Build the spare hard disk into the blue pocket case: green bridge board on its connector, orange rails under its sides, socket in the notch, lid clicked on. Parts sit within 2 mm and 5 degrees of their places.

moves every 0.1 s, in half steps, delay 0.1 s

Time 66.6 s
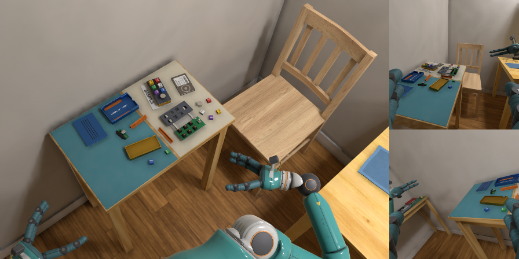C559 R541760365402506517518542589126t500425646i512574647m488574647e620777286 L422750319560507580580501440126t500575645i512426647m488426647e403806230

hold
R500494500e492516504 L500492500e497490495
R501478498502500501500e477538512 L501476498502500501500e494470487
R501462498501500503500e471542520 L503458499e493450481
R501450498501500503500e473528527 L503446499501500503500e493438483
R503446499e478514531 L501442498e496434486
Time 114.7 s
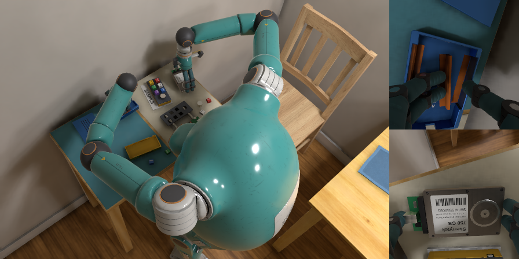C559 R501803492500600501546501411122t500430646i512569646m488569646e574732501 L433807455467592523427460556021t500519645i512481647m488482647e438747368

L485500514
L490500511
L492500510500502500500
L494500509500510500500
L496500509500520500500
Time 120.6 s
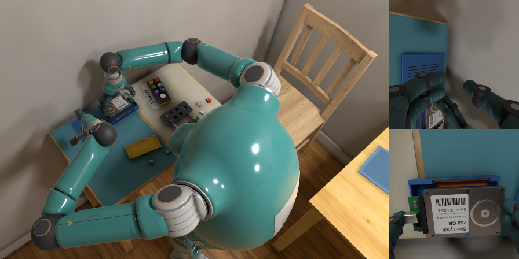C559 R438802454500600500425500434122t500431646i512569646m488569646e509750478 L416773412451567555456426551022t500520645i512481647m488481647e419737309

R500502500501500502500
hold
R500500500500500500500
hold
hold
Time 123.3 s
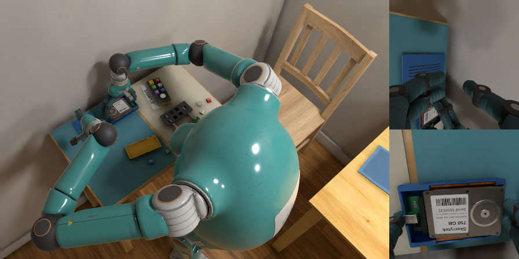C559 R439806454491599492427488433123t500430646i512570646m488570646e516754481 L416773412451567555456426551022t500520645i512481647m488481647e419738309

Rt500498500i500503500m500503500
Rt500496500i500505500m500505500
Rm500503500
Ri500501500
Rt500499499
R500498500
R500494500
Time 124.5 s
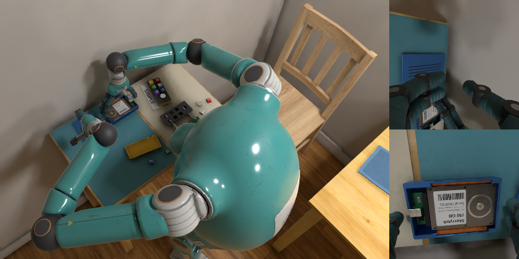C559 R439802454496600496426494433126t500425645i512574646m488574646e511750480 L416773412451567555456426551022t500520645i512481647m488481647e419738309

hold
R500498500
hold
hold
R503488505501500502500 L500512507496502498500t500509500i500491500m500491500
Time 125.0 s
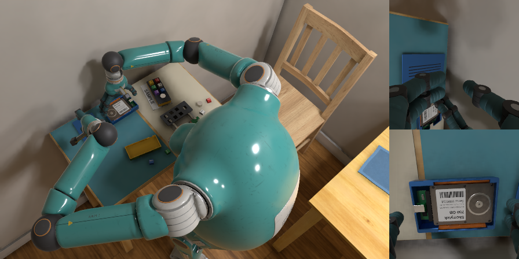C559 R439800454499600498426498433126t500425645i512574646m488574646e510749479 L416773412451567555456426551022t500520645i512481647m488481647e419738309

R512476512 L497528518489502493500t500517500i500483500m500483500
R529462529505500501500 L494546532474502481500t500523500i500476500m500476500e492492556
R545454547508500502500 L491560543460504468500t500526500i500474500m500474500
R558456561509500504500 L492562545454506463500t500527500i500473500m500473500
R564466567509500504500 L493558542453506461500t500528500i500473500m500472500
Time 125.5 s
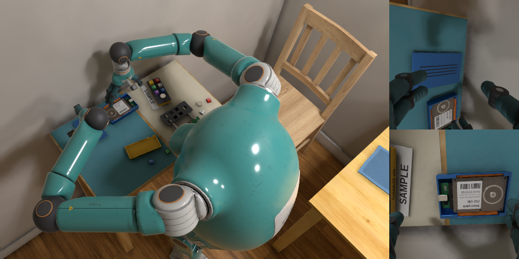C559 R448790463496600504426500433126t500425645i512574646m488574646e519745488 L414787421469588535445453569086t500553646i512449647m488449648e418736326

R571472571511500503500 L493556539455506460500t500521500i500480500
R579476581512500504500 L493556535459506464500i500486499m500486499
R590480590513502506500 L493554530465506470500t500506499
R596484596515502505500 L494542520477504481500
R597488598515500505500 L496528509489500490500
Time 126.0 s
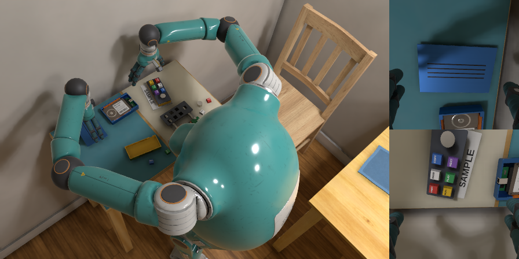C559 R471784487491598516425504433126t500425645i512574646m488574646e547738500 L413801428499600502442498581126t500575645i512426647m488426647e425737353

R597492598515500505500 L497516502495500496500
R597498598515500505500e625440506
R598504600515500505500e618430494
R597508598515500505500e609424483
R592512594515500505500e593424476
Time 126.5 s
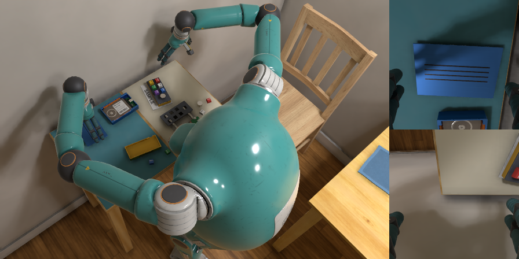C559 R497784514486595529425509434126t500425645i512574646m488574646e580721501 L413803429501600500442501581126t500576645i512426647m488426647e427738355

R586516588515500505500e571424474
R570522572511500503500e545438477
R552520555509500504500
R534520533
R519516519503500501500
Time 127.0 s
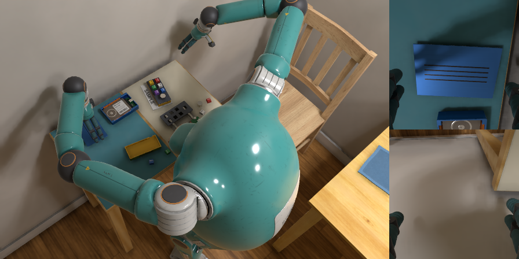C559 R515789532483591538425512435126t500425645i512574646m488574646e592707495 L413803429500600500442501581126t500576645i512426647m488426647e426738355

R507508508
hold
hold
L496504500
L490510499
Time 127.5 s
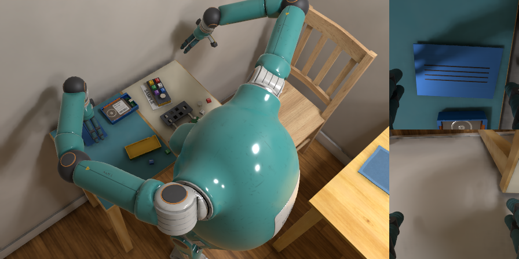C559 R515790533482591538425513435126t500425645i512574646m488574646e592706495 L413803429500600500442501581126t500576645i512426647m488426647e427738355

L492518498
L495522499
L497522502
L498522501
L500518500500498500500
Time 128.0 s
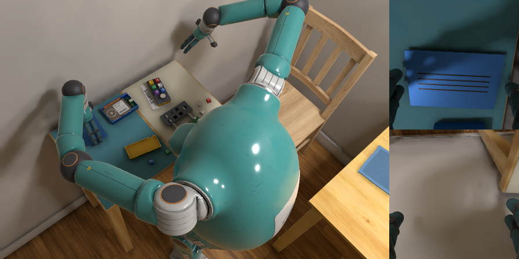C559 R515790533482591538425513435126t500425645i512574646m488574646e592706495 L411809429501600500442501581126t500576645i512426647m488426647e428740356

L500514500
hold
hold
hold
Lt500495501i500504500m500504500
Lt500494500i500505500m500505500
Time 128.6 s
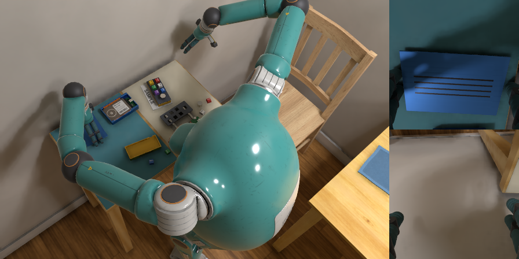C559 R515790533482591538425513435126t500425645i512574646m488574646e592707495 L411810429500600500441500581126t500575645i512426646m488426647e428741356

Li500506500m500505500
Lt500499500i500503500m500499500
Lt500495502i500503501m500503501
Lt500491504i500506503m500506503
Lm500506502
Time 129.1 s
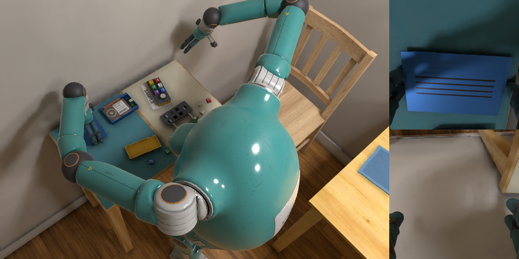C559 R515790533482591538425513435126t500425645i512574646m488574646e592706495 L411810429500600500441500581126t500573645i512429646m488429647e428741356

Lt500490503i500507502m500507502
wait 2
Lt500492502m500506501
L500500500m500505501
L500496500i500506501
L500490500i500505502
L500482500
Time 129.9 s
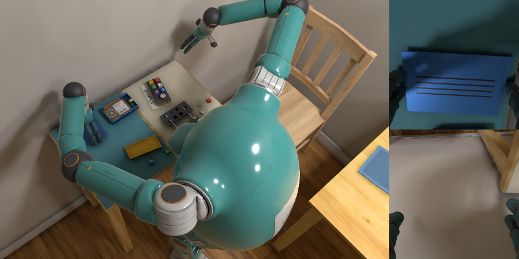C559 R515790533482591538425513435126t500425645i512574646m488574646e592706495 L411809428500600500441501581126t500573645i512430646m488429646e428741356

R500500500 L501474502
L506460506500488500500t500493503
L512448512500476500500
L519446519500462500500t500493502
L524452525499452498500
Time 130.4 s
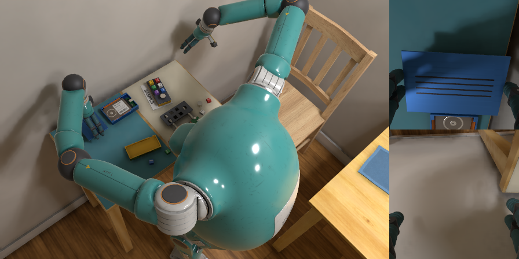C559 R515790533482591538425513435126t500425645i512574646m488574646e592706495 L413798431500600500428500569126t500572646i512429647m488429646e427735357

L529462529499448498500
L529472532497446499500
L529482532497444499500
L529486532500446500500
L530492531500446500500
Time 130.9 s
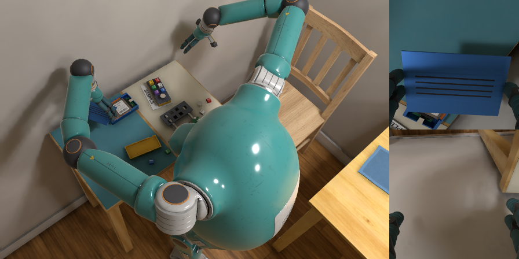C559 R515790533482591538425513435126t500425645i512574646m488574646e592707495 L421791439500600500403500525126t500572645i512429647m488429646e431732365

L530496531500446500500
L530502531500446500500
L529506532499444498500
L529510532499444498500
L529516532500446500500
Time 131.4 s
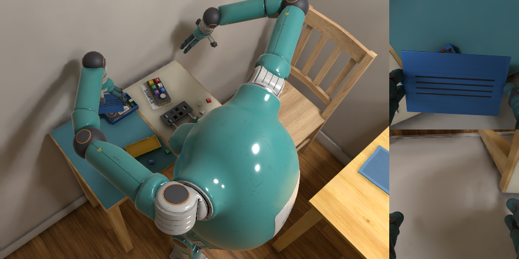C559 R515790533482591538425513435126t500425645i512574646m488574646e592707495 L430792448500600500404501473126t500572645i512429647m488429646e437733373

L528524530500448500500
L526530527500452500500
L520534521498460501500
L514534515500470500500
L510528508500480500500
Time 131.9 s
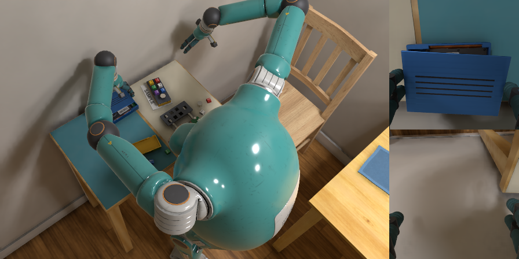C559 R515790533482591538425513435126t500425645i512574646m488574646e592707495 L436800455500600501422500437126t500572645i512429647m488429646e444736380

L505522504500490500500
L502512503500496500500
hold
hold
hold
L504504495499502498500
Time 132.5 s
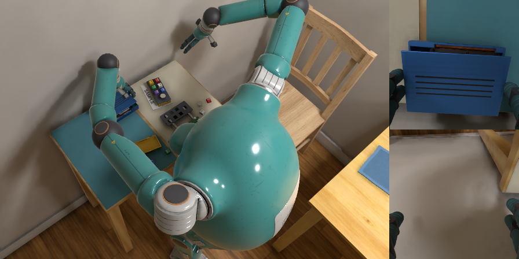C559 R515790533482591538425513435126t500425645i512574646m488574646e592707495 L436803455500600501426500433126t500572645i512429647m488429646e446738381

L506510491497504499500
L506510491
L505506492500502500500
L504506495
L502508499
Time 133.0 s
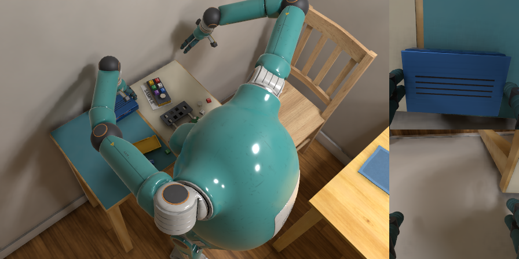C559 R515790533482591538425513435126t500425645i512574646m488574646e592707495 L438805453500600500424500435126t500572645i512429647m488429646e445739379

L500506500
L500506500
Lt500494502i500505501m500506502
hold
hold
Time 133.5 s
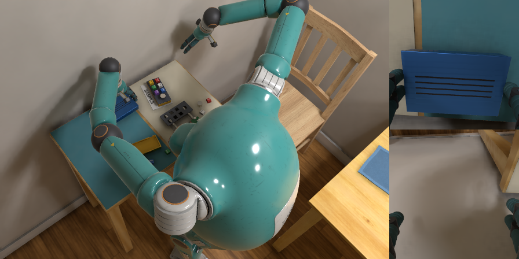C559 R515790533482591538425513435126t500425645i512574646m488574646e592707495 L438806453500600499424500435126t500572645i512429646m488429646e445740379

Lt500497501i500502501m500503501
Lt500499500i500500501m500499500
Lt500501500i500498500m500498500
Lt500503500i500497500m500497500
Li500498500
hold
L500496500
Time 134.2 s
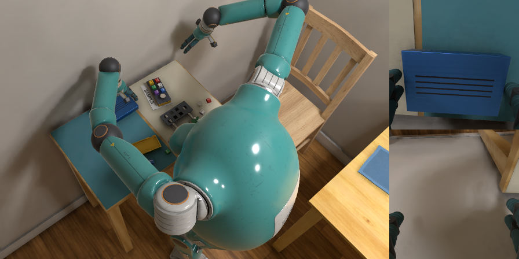C559 R515790533482591538425513435126t500425645i512574646m488574646e592707495 L438806453500600500424500435126t500576645i512425646m488425646e445740379

L500486500
L500480500
L500480500499500503500t500499500e497498499
L500486500
L501496502499502503500
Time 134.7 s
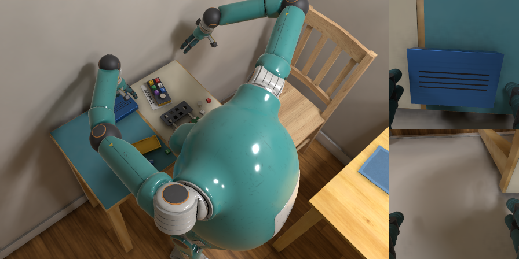C559 R515790533482591538425513435126t500425645i512574646m488574646e592707495 L438802453499600499424499435126t500575645i512426646m488425646e444739379

hold
L500500500500500500500
hold
Lt500490500i500509500m500509500
Lt500487500i500513500m500513500
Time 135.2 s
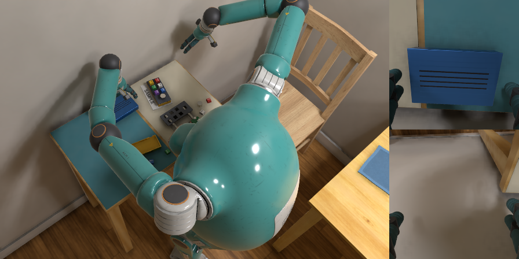C559 R515790533482591538425513435126t500425645i512574646m488574646e592706495 L438802454498600499424498435126t500572645i512428647m488428647e444739379

Lt500488500i500512500m500512500
Lt500496502i500502501m500502501
Lt500486503i500511502m500511502
Lt500501500i500504500m500504500
Lt500502498i500501499m500502499
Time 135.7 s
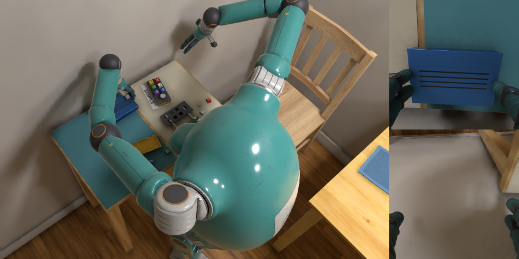C559 R515790533482591538425513435126t500425645i512574646m488574646e592706495 L438802454498600499424498435095t500556648i512444648m488444648e444739379

L501502502t500503498m500497499
L501504502t500484501i500512501m500512501
L500504500t500499500i500500499m500500499
L499508498500498500500t500503499i500498499m500498499
L500512500
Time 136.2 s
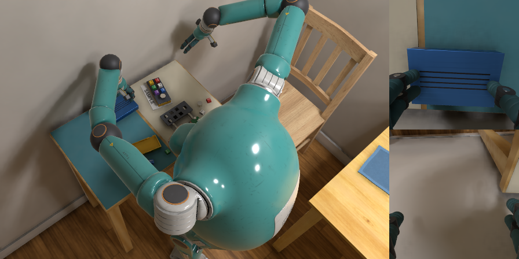C559 R515790533482591538425513435126t500425645i512574646m488574646e592706495 L438803454498600499424498435094t500556646i512445647m488445647e445739379

L500514500
L500516500
L499520498m500499500
L499526498t500501500
L499530498m500498500
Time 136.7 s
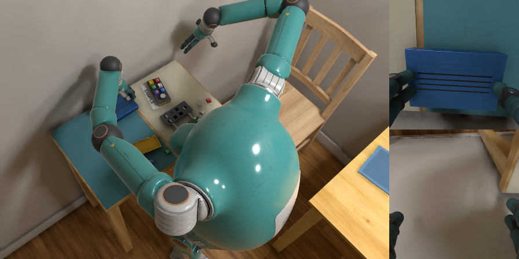C559 R516790533482591538425513435126t500425645i512574646m488574646e592707495 L438804454498600500424499435099t500559645i512443646m488443646e446740379

Li500499501
hold
Lt500500501i500498501m500497501
hold
L499520498
L499504498m500496501
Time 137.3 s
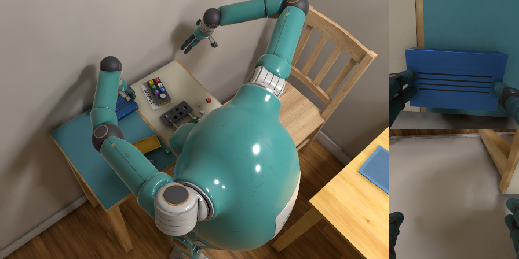C559 R516791533483591538425513435126t500425645i512574646m488574646e592707495 L438804454498600500424499435099t500559645i512443647m488443647e445740380

L499492498i500497500m500496500
L500486500i500498500
L503484501i500501500m500499500
L502492499m500501500
Lm500502500
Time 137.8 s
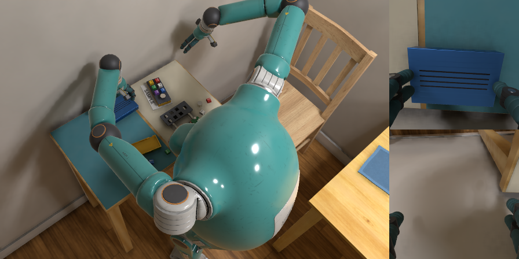C559 R515790533482591538425513435126t500425645i512574646m488574646e592706495 L438802454498600500424498434102t500559646i512441647m488440647e444739379

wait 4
L502502499
hold
hold
hold
L498490497501500502500t500509500i500491500m500491500
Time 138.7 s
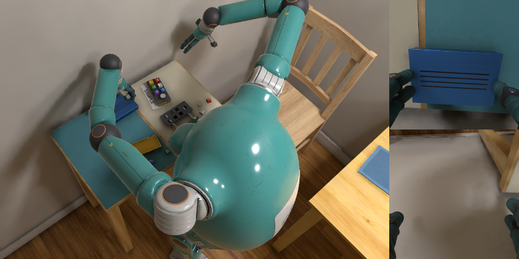C559 R515790533482591538425513435126t500425645i512574646m488574646e592706495 L438802454498600499424498434101t500559646i512442647m488442647e444739379

L496474493505500504500t500513501i500485500m500485500
L490452480512500509500i500486500
L483436464519500516500t500507499
L476438449525500522500t500504499m500498500
L474446441529500525500
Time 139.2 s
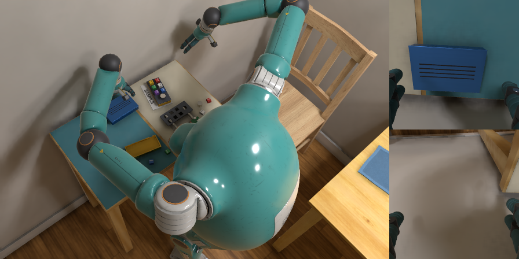C559 R515790533482591538425513435126t500425645i512574646m488574646e592706495 L435790448488599511425498434126t500573646i512425647m488426647e431736364

L471452436530500526500i500501500
L466452425535500530500
L461454413539500533500
L458454408539500533500
L460454412534502529500
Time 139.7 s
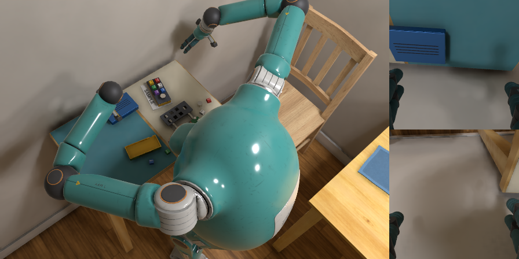C559 R515790533482591538425513435126t500425645i512574646m488574646e592706495 L424776428462583542425499434126t500575646i512426647m488426647e419736330

L467458426523502523500
L473466444516500514500
L483476464510500508500
L489486478
L495494491e498488489
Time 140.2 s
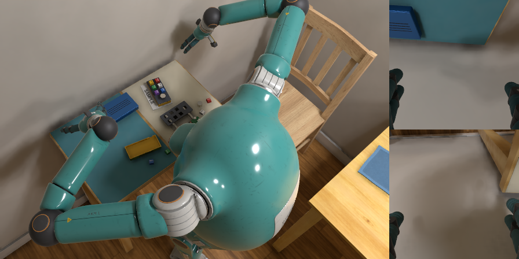C559 R515790533482591538425513435126t500425645i512574646m488574646e592706495 L417767413451567556424500434126t500576646i512426647m488426647e419734309

hold
hold
hold
hold
hold
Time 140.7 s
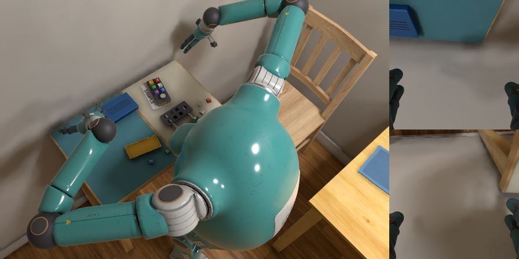C559 R515790533482591538425513435126t500425645i512574646m488574646e592706495 L416766412451567556425500434126t500575646i512426647m488426647e418733309

hold
hold
hold
hold
hold
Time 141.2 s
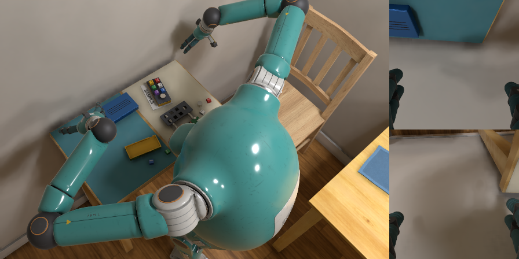C559 R515790533482591538425513435126t500425645i512574646m488574646e592706495 L416766412451567556425500434126t500575646i512426647m488426647e418733309

done
